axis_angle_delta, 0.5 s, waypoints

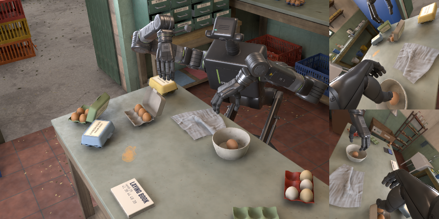R 538 -121 246, 0 0 -100, 86 52 0, 45, tips 15 17 124, 21 77 126, 4 77 125, -12 77 122, -28 79 109. L 580 156 169, 0 0 -100, -42 91 0, 56, tips 15 -11 124, 21 -82 125, 4 -83 125, -12 -83 122, -28 -85 110. Camera 1728 624 944, -71 -47 -53, -51 85 -8

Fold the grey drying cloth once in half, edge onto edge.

right position: 0.8 4.2 -5.3; rotation: 0.01 -0.01 1.00 17.5; gripper: 4.5; thumb: 0.0 0.0 0.0; index: 0.0 0.0 0.0; middle: 0.0 0.1 0.0; ring: 0.0 0.0 0.0; little: 0.0 0.0 0.0
left position: -5.7 -4.4 0.6; rotation: 0.01 0.00 -1.00 34.9; gripper: 5.6; thumb: 0.0 -0.1 0.0; index: 0.0 0.0 0.0; middle: 0.0 0.0 0.0; ring: 0.0 0.0 0.0; little: 0.0 0.0 0.0
